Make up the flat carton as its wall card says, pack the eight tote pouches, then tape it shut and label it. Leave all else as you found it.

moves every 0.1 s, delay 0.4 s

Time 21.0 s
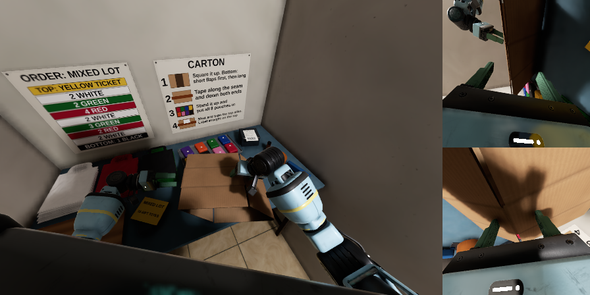C541 R521630348472587540404471497076e575613267 L451632345598513515484595525090e402620260 E509541

L500503500493498496500
L500502500493498495500
L500502500494498495500
L500503500494497495500
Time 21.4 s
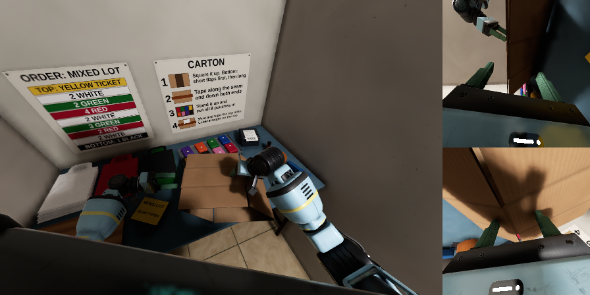C541 R521630348472587540404471497076e575613267 L451633345598507516490598515090e403621259 E509541

R501499500 L501503500494498496500
R508491500 L501501500496499497500
R516482501 L502500500
R524476502 L505500500
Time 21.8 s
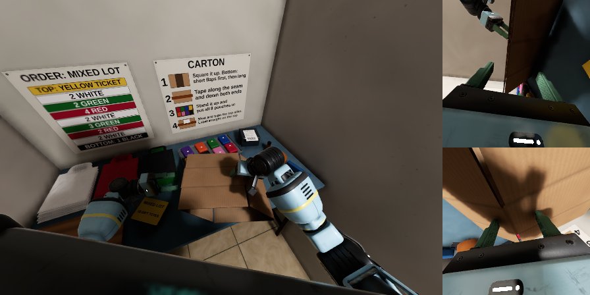C541 R521630348472587540404471497076e575613267 L451634345598502519497600505090e405622258 E509541

R531474501 L509501500
R537474502 L513500500
R543478502500499500460 L516500501
R554489502503497503460 L515500501
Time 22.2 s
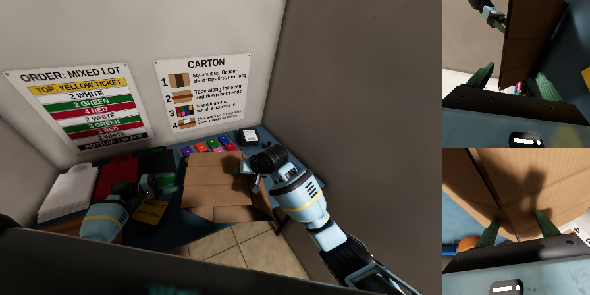C541 R525625349472587540404471497076e579611268 L452635345598500520501600500090e406623258 E509541

R562498503506494506460 L513500501
R565504503508493508460 L513500501
R559507503509492509460 L513500501
R540520502513488512500 L512500501
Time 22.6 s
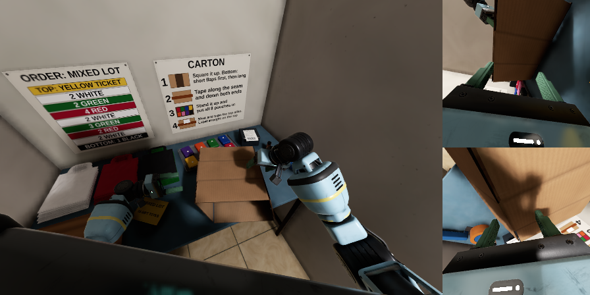C541 R542615349471587541405470496063e590608266 L458635346598500520500600500090e408624258 E509541

R520533502516485515500 L511500501
R508541502518484516500 L511500501
R503539502518484516500 L512500502
R501526500513489511500 L512500502
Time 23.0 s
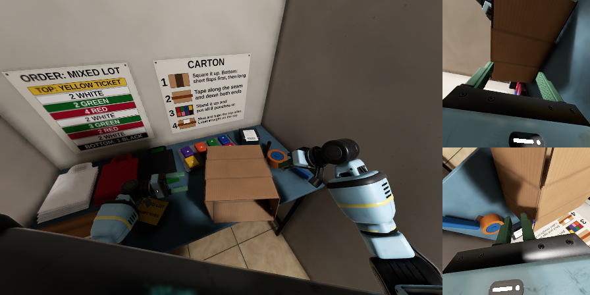C541 R568617350456577547410460480005e603610254 L463635346598500520500600500090e411625258 E509541

L512500502
L511500501
L512500500
R500501500 L512501501
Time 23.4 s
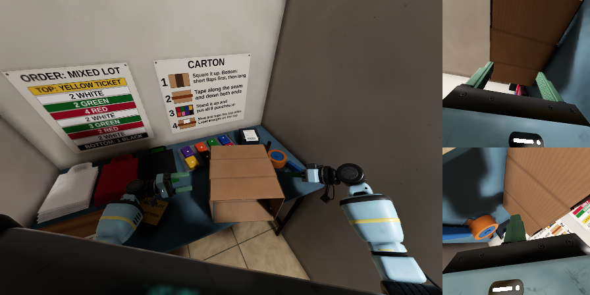C541 R572634351430551549429450451000e600615247 L468635346598500520500600500090e413625258 E509541

L512500501
L512500501
L511500501
L507500501
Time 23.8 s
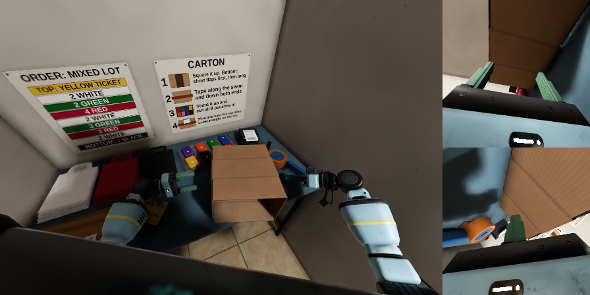C541 R572634351428549550430450448000e600615247 L474635347598500520500600500090e416626259 E509541

hold
hold
hold
R490500500 L507500500
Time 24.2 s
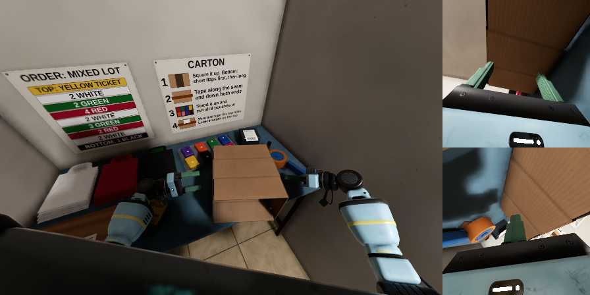C541 R572634351428549550430451448000e600615247 L478635347598500520500600500090e418626259 E509541

R481500499 L515499500
R476500499 L518499500
R477500499 L517499501500499501500
R477500499 L517499501
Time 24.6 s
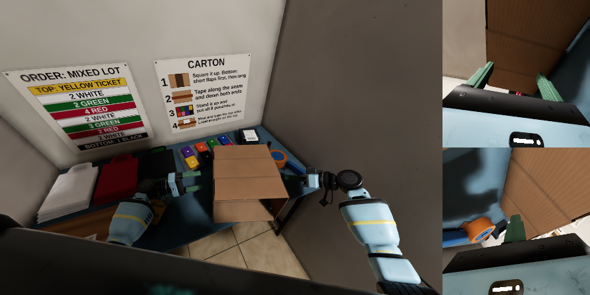C541 R572634351428549550430451448000e599616247 L479635347598500520500600500090e419626259 E509541

R479500499 L516498501
R486500500 L510499501
L504500500
hold
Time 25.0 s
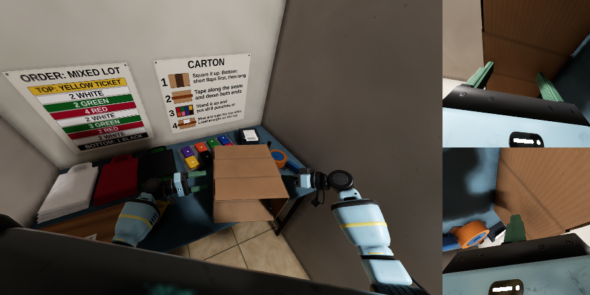C541 R562634350428549550430450448000e596618247 L486634348598501521500600500090e422627259 E509541

hold
hold
hold
R497500499
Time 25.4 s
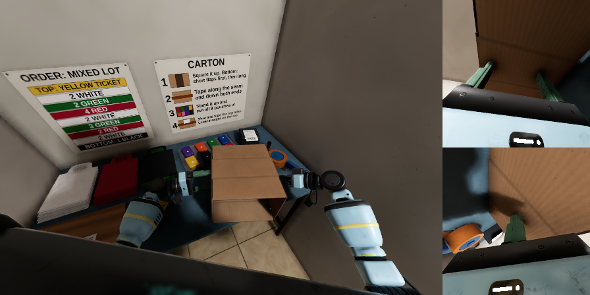C541 R558634350429549550430451448000e594619247 L489634348598501521499600500090e423627260 E509541

L503500499
hold
R496497500 L504497500499500500500
R496482501 L504482501492500499500
R496465503 L504465501485499498500
R496457505500498501500 L504456503482499498500
R496460506 L504459504481499499500
R496467508 L505466507480499499500
R496475509500498500500 L505476507480499498500
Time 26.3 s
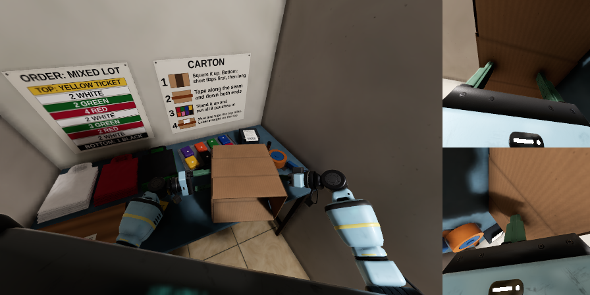C541 R558629351429550550430451449000e596617248 L489629348598502522500600492090e421627260 E509541

R496482511 L505482508480499498500
R496486512501498501500 L505486510481499498500
R496489512 L504489511481500498500
R496491513500498501500 L504492511480500498500
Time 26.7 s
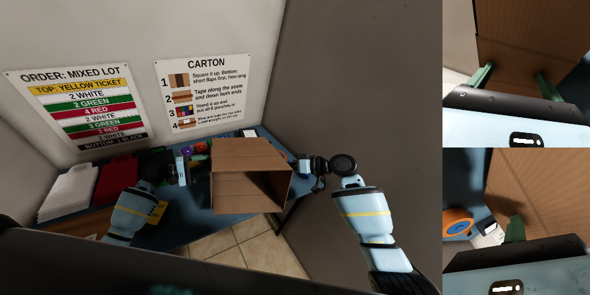C541 R558614354429550549430451448000e598612255 L489613350597507522501594465090e416624265 E509541

R496493514500498501500 L505494512480499498500
R496495514 L504496512480499498500
R496498513 L504498511481499498500
R497500513501498501500 L505500511481499498500
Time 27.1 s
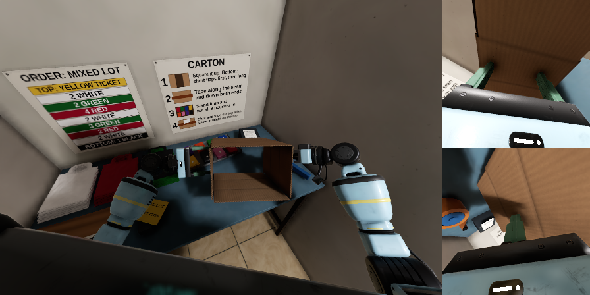C541 R558608359428550548431451447000e598608261 L490608354597511520503580440090e415620272 E509541

R497502513 L505503511480499498500
R497504513500498500500 L504505510480499498500
R496506511 L504507509480499498500
R497508510 L504509508480499498500
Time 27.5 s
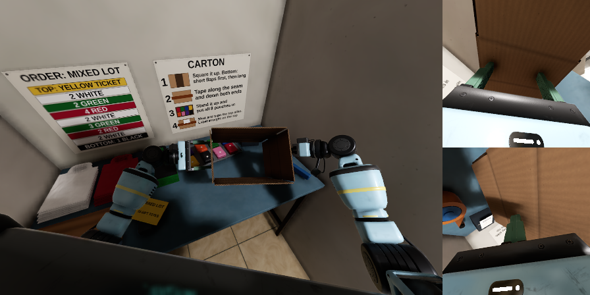C541 R559607365427549547432451446000e596605266 L490607360597515518506557418090e416617278 E509541

R497510509 L504511506481500498500
R497512508501498501500 L504512505481499498500
R496514505 L503515503480499498500
R496516503 L503517502482499498500
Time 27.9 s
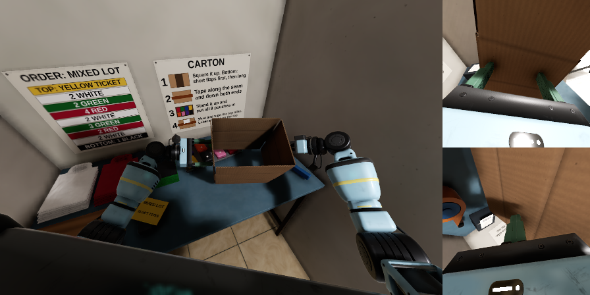C541 R559610370427550546432451445000e594602270 L491609364598517514508531405090e418615283 E509541

R497518502 L503519500488500498500
R497520501 L504521499
R497520500 L503521499
R497520499 L503520499
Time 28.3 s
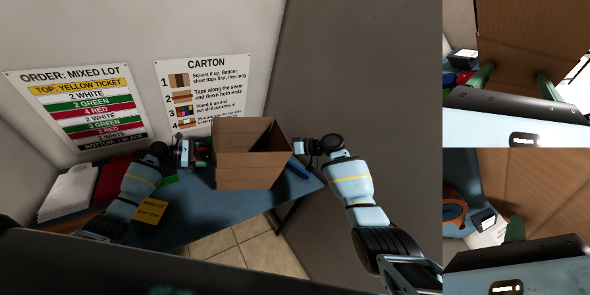C541 R559615373426550545433451444000e592602272 L491614366598518511510507401090e419613285 E509541

R497515499 L502516499
R497510500 L502510499
R497504500 L503505499
hold
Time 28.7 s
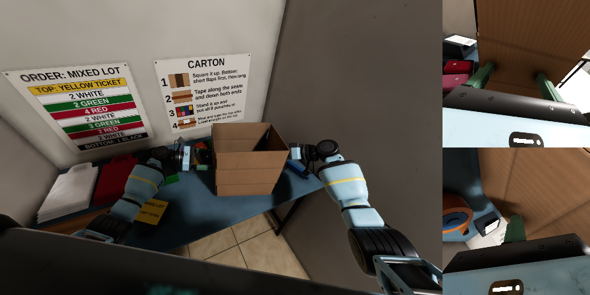C541 R559623373426550545433451444000e591603271 L491623366598517510510500400090e421614285 E509541

hold
L503501500500500501500
hold
hold
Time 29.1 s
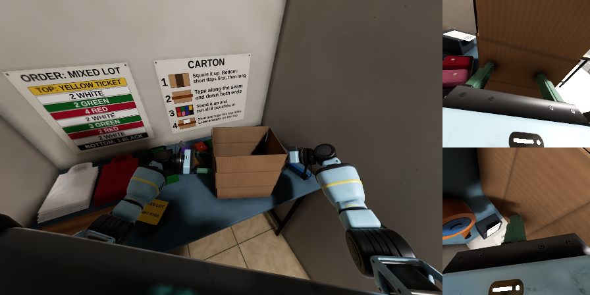C541 R559626373426549546433451444000e590603272 L491626366598517510510500400090e422614285 E509541

R507501501 L493499499
R516498501499500499500 L483495497500500500480
R519484501498502496500 L481483496
R513472498496503493500 L487469495500500499500
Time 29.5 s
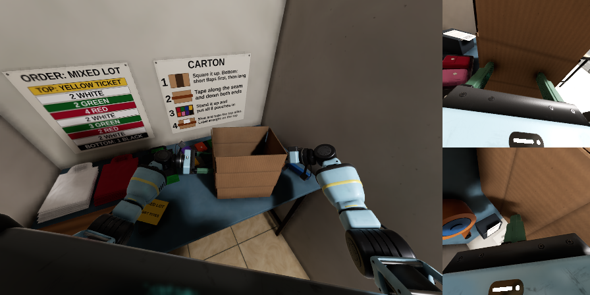C541 R559626373426549546433451444000e590603272 L491626366598517510510500400090e422614285 E509541

R507462495494505490500 L494458493500500498500
R504457494493507488500 L499451492500500498500
R502454494493508486500 L501447492500500498500
R502454494493507486500 L501450493501500498500
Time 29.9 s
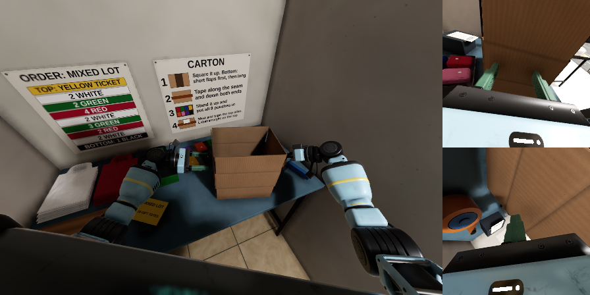C541 R565620373429554545430453447000e594601272 L485619364598517510510500401070e417614283 E509541

R502454494492507487500 L500469496
R501456494492507487540 L500489499500500499500
R497469495492507487540
R493483496491506487540
